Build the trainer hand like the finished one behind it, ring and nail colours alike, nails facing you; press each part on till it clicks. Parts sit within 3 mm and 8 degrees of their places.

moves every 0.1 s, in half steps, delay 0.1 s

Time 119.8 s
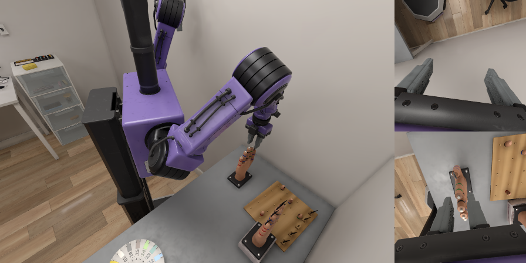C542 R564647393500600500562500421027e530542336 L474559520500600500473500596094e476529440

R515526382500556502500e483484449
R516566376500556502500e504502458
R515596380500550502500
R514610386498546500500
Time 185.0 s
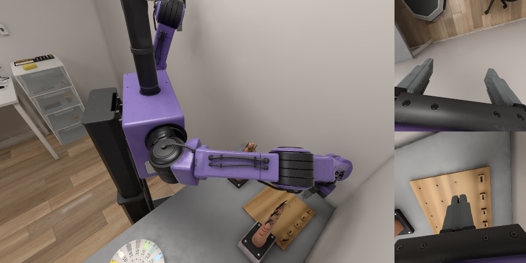C542 R615680352496600508558509419002e553587315 L474559520500600500473500596094e475529440

R387386581503496505500
R385388580503496505500
R383390580503496505500
R381392580503494505500
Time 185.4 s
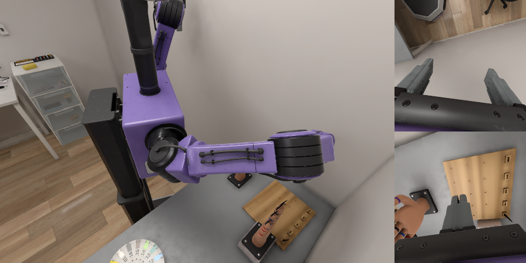C542 R597662365494599509559511420002e547570310 L474559520500600500473500596094e475529440

R381394582505494505500e458426496
R379396581505494505500
R379400581505494505500
R381406580503494505500
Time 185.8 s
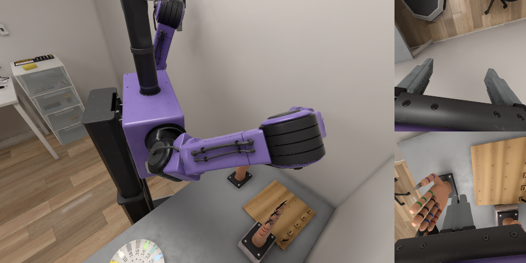C542 R579646377492599511561514422002e540558308 L474559520500600500473500596094e475529440

R391420572503494505500
R406440561503494505500
R432470544503496505500
R456496529
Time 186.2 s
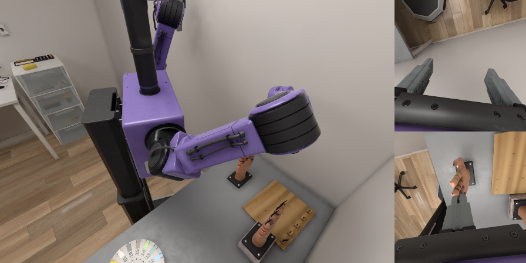C542 R562634388490599512564516425002e535550310 L474559520500600500473500596094e475529440

R478508515
hold
R498504502502500500500
hold
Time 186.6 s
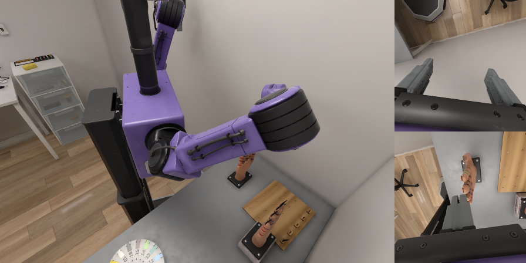C542 R558634391488598513564518425002e535549311 L474559520500600500473500596094e475529440

hold
hold
R502512502
R501526504
R502534502
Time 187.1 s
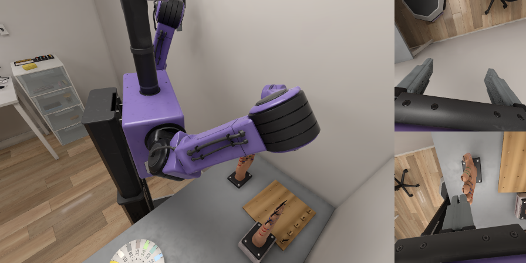C542 R558634391488598514564518425002e535550311 L474559520500600500473500596094e475529440

R502534498
R503526497
R501520496
R500518498
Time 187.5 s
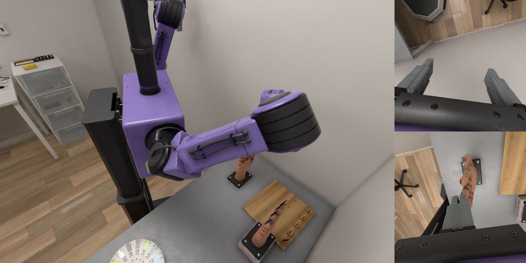C542 R558640391488598514564518425002e537551312 L474559520500600500473500596094e475529440

R500516500
R500512500
hold
hold
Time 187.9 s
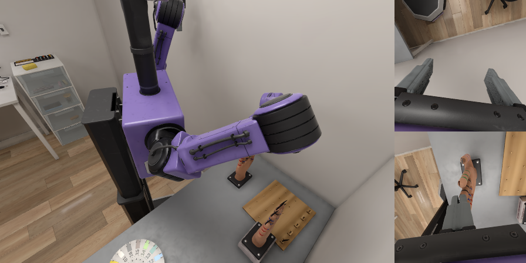C542 R558642391488598514564518425002e538552313 L474559520500600500473500596094e475529440

hold
R500508498
R500514498
R500516498
R501518496
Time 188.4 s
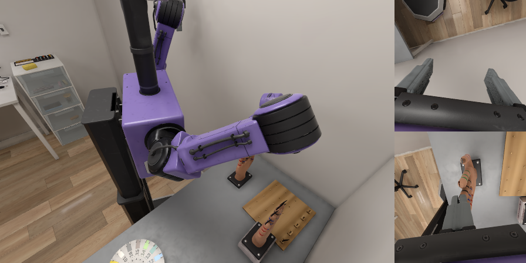C542 R558642391488598514564518425002e538553312 L474559520500600500473500596094e475529440

hold
R501516496
R500510498
R500504500
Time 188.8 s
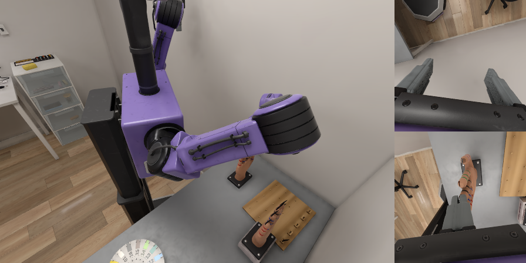C542 R558642391489598515564518425002e538553312 L474559520500600500473500596094e475529440

R502500500
R502498500
R500496500
R500496500
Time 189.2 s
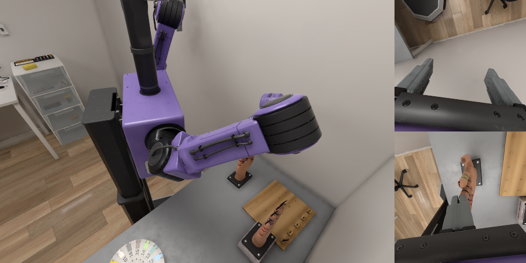C542 R558642391488598514564518425002e538553312 L474559520500600500473500596094e475529440

hold
hold
R500496500500500500530
hold
hold
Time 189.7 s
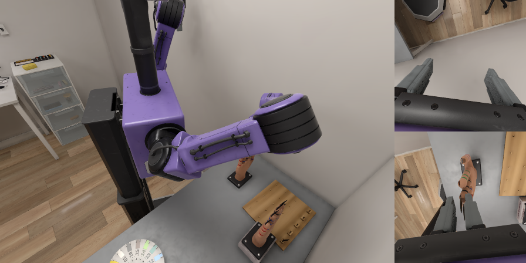C542 R558642391488598514564518425032e538553313 L474559520500600500473500596094e475529440

hold
R502490498
R503472495e489488495
R506450491e480480489
R506432483498500502500
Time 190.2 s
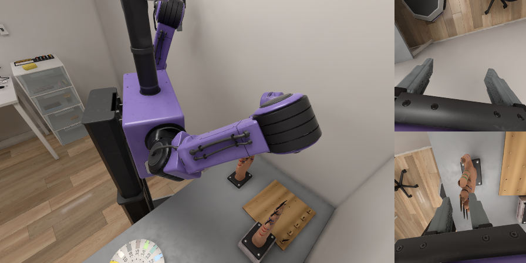C542 R559641391488598514564518425032e537552312 L474559520500600500473500596094e475529440

R514426458
R524432421493502503500
R536448385493502505500
R544464360490504506500
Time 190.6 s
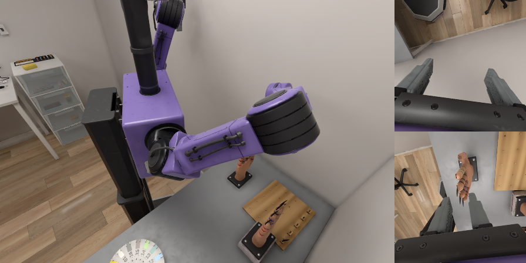C542 R560630386488598512564517425032e533549307 L474559520500600500473500596094e475529440

R547482347492504506500
R550494343490504506500e460516423
R551506341490504506500e463518430
R550514343e466520441
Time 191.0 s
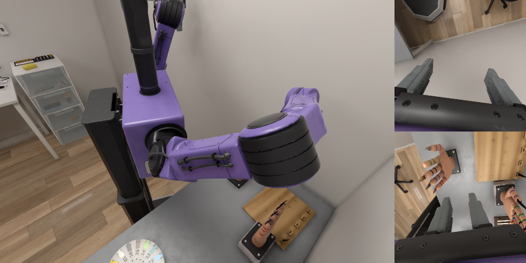C542 R567625364485598509561516423032e527551294 L474559520500600500473500596094e475529440

R548526343491502504500
R548538345491502504500
R547554349490504506500
R546568354490504506500
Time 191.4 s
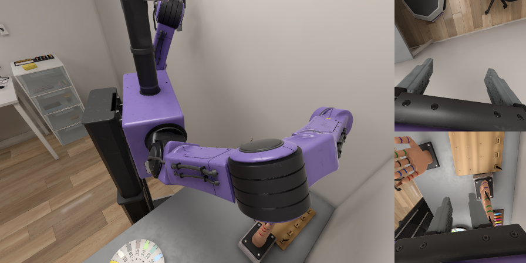C542 R575628339483598506560515421032e522554284 L474559520500600500473500596094e475529440

R540590370490504506500
R534612389491502504500
R525632417491502502500
R516650448
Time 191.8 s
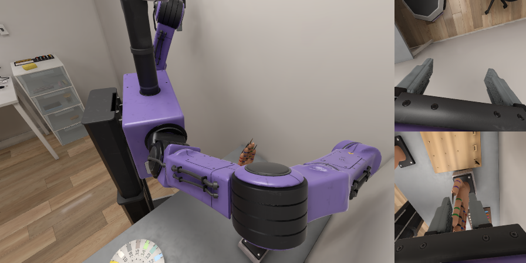C542 R582640319480598503558514419032e522560280 L474559520500600500473500596094e475529440

R506660473496502501500
R502664490
R499658496e553562520
R498644500
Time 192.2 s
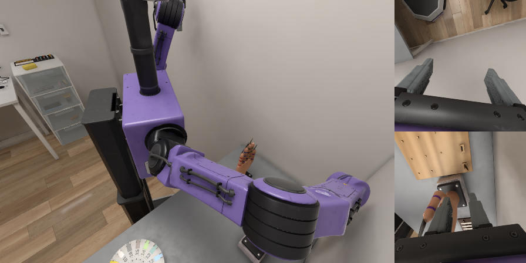C542 R584664312478598500557513419032e529570280 L474559520500600500473500596094e475529440

R498622500
R500596502
R500566500
R500538502
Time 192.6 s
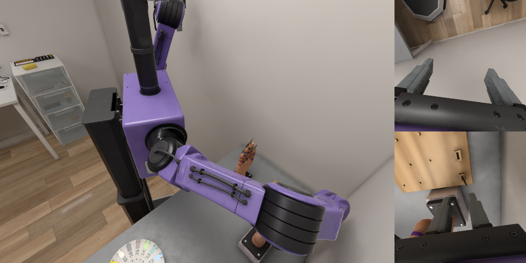C542 R584684312478598500557512419032e536578284 L474559520500600500473500596094e475529440

hold
hold
hold
hold
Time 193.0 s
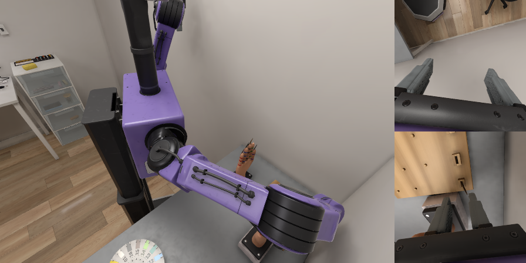C542 R584689312479598500557512419032e538581284 L474559520500600500473500596094e475529440

R505502503
R511506507
R511518507
R507530504
R502540500
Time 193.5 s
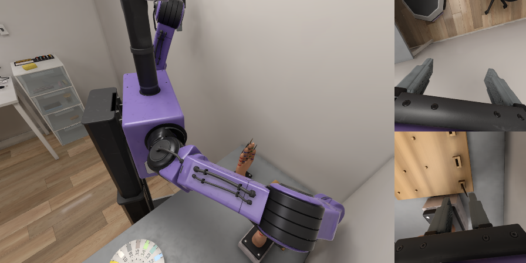C542 R585690313479598500557512419032e539581286 L474559520500600500473500596094e475529440

R500542500
R500534500
R500522500
R500512500
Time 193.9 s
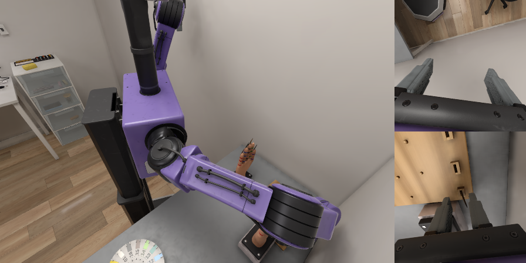C542 R585696313478598500557512418032e541585287 L474559520500600500473500596094e475529440

R500504500
hold
R500500500500500500468
hold
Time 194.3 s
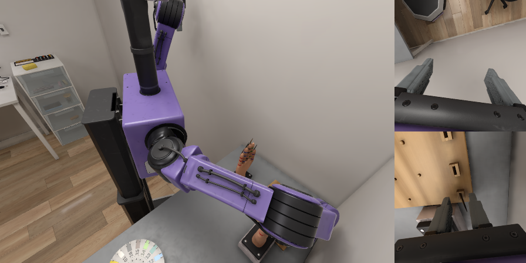C542 R585697313479598500557512419032e541586288 L474559520500600500473500596094e475529440

hold
hold
hold
hold
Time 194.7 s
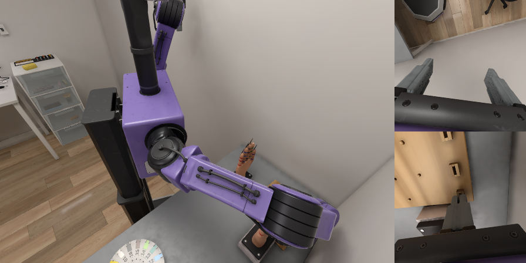C542 R585697313479598500557512418002e541586288 L474559520500600500473500596094e475529440

R500478500
R500454500
R500418500
R498390500
R497362503
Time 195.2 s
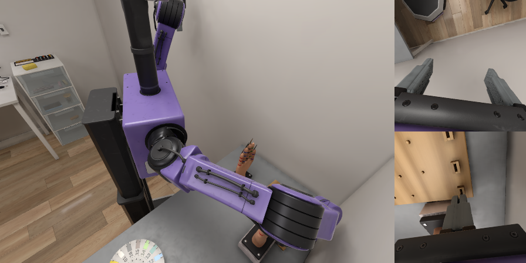C542 R585692313479598500557512419002e540583286 L474559520500600500473500596094e475529440

R495342513500498502500e453424479
R490336535e457420492
R482340562502496502500e466422507
R473354590502496502500
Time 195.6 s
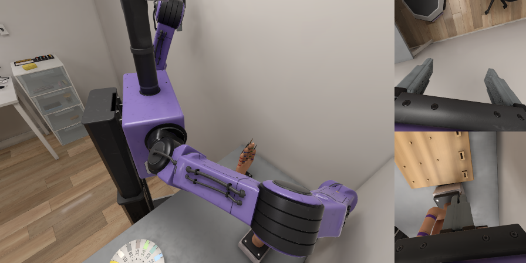C542 R585670314479598500557512419002e532572282 L474559520500600500473500596094e475529440

R468366612502496502500
R463382627502496502500
R460394639502496502500
R456408646503496505500
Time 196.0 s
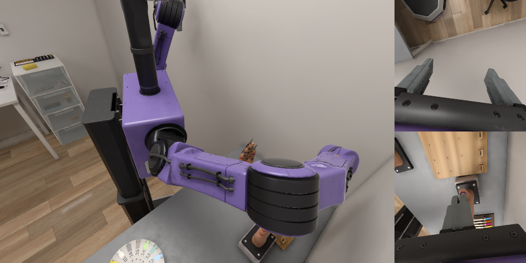C542 R580648330479598500559513420002e529561285 L474559520500600500473500596094e475529440

R457416652503496503500
R456426658503496503500
R455432662503496503500
R452442665503494503500e523466598
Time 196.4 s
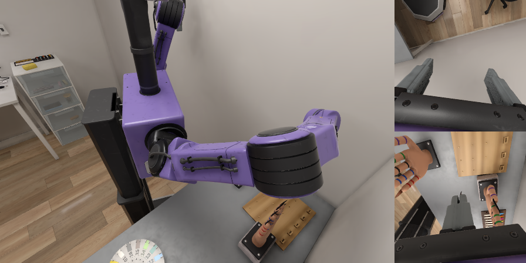C542 R574634353478598500561514422002e531554295 L474559520500600500473500596094e475529440

R452452667503494503500
R452470667503494503500
R453492660505496503500
R464528623505496503500
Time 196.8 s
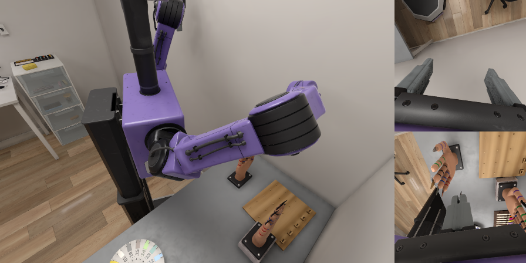C542 R567625378477597500563515424002e535549311 L474559520500600500473500596094e475529440

R478560579
R490570537
R497562512
R500540502
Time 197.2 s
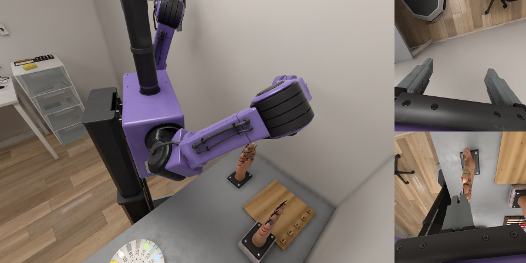C542 R562631394475597501564517425002e539552322 L474559520500600500473500596094e475529440

hold
hold
hold
hold
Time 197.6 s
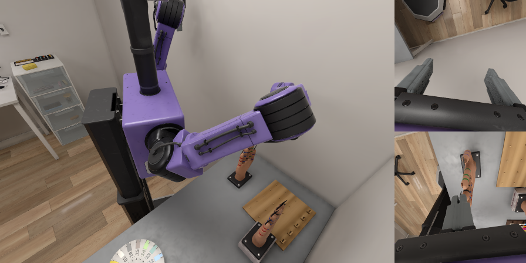C542 R562636394475597502564518425002e541554323 L474559520500600500473500596094e475529440

hold
R500514502
R501526504
R501534504
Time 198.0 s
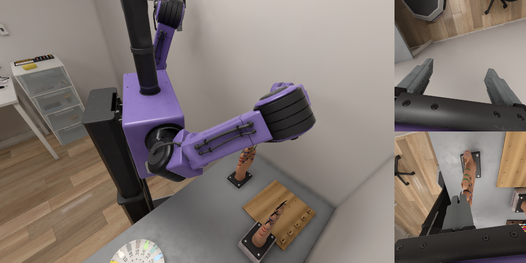C542 R562637394475597502564518425002e541554323 L474559520500600500473500596094e475529440

R504532501
R502526498e505506507
R501522496
R500518498
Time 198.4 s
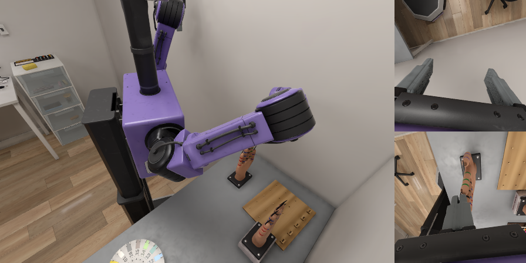C542 R562642395475597502564518425002e543556324 L474559520500600500473500596094e475529440

R500514500
R500510500
hold
hold
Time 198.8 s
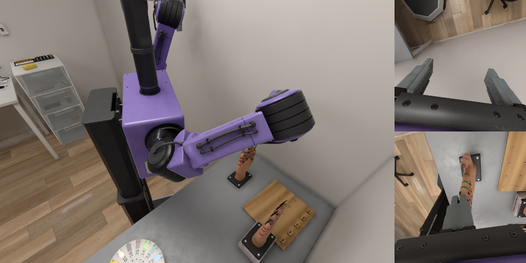C542 R562644395475597502564518425002e543557324 L474559520500600500473500596094e475529440

R500508498
R500514498
R500516498
R503518497
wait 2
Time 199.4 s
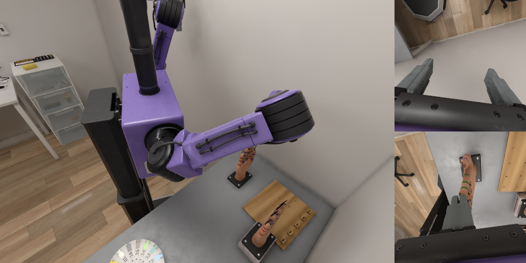C542 R562644395475597503564518425002e543557324 L474559520500600500473500596094e475529440

R500510498
R500504500
R500500500
R500496500
hold
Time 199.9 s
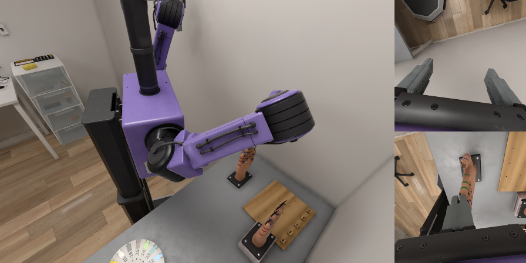C542 R563644395475597502564518425002e543557324 L474559520500600500473500596094e475529440

hold
hold
R500496500500500500530
hold
hold
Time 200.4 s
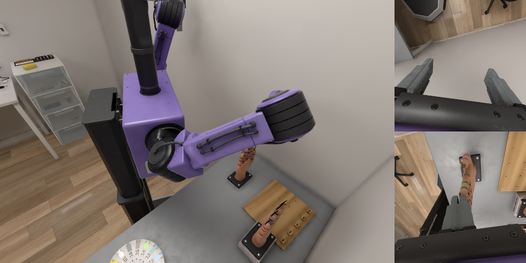C542 R563644395475597502564518425016e543557324 L474559520500600500473500596094e475529440

hold
R502490500
R506472499
R506452501500500498500
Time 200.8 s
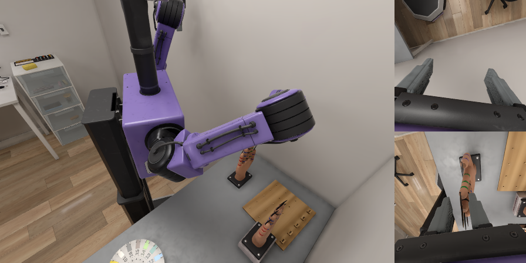C542 R563643395475597502564518425032e543557324 L474559520500600500473500596094e475529440

R500434508499500494500
R482428527499500487500
R457428554498502481500
R436438576498502475508
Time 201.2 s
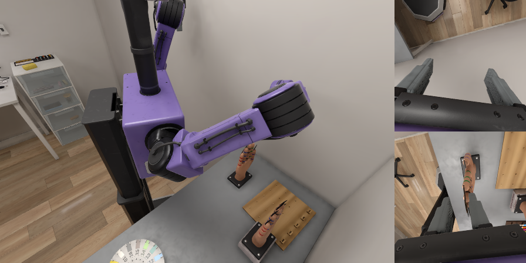C542 R562634397479598502565516425032e540553324 L474559520500600500473500596094e475529440

R424450589496502472500e453448563
R427468586496502472500e454454567
R438488574498502475500e459466564
R455502551500500482500e471478547
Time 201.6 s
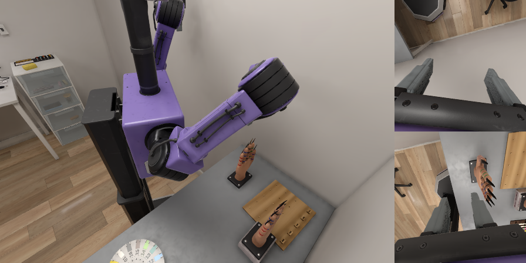C542 R551626410493600500565504424040e534545332 L474559520500600500473500596094e475529440

R477506528501500488500e484490527
hold
hold
R500500500
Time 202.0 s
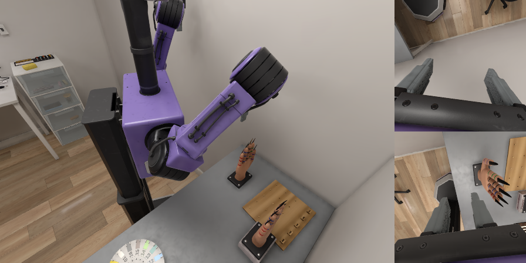C542 R547627415500600500565500424040e530542338 L474559520500600500473500596094e475529440

hold
hold
hold
hold
hold
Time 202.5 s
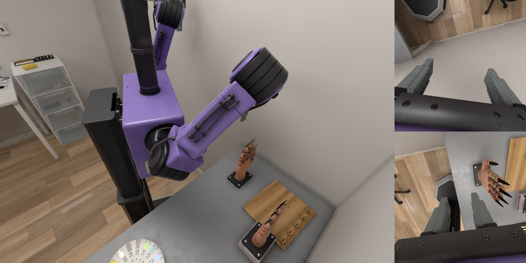C542 R547627415500600500565500424040e530542338 L474559520500600500473500596094e475529440

hold
hold
hold
hold
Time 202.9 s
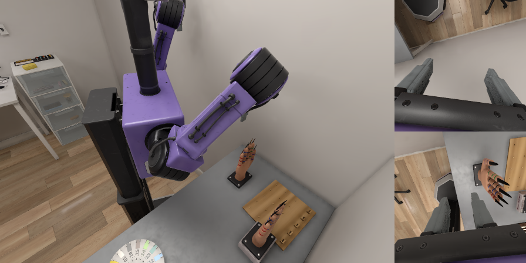C542 R547627415500600500565500424040e530542338 L474559520500600500473500596094e475529440

hold
hold
hold
hold
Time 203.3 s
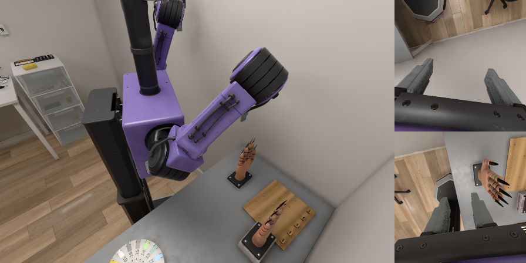C542 R547627415500600500565500424040e530542338 L474559520500600500473500596094e475529440

done
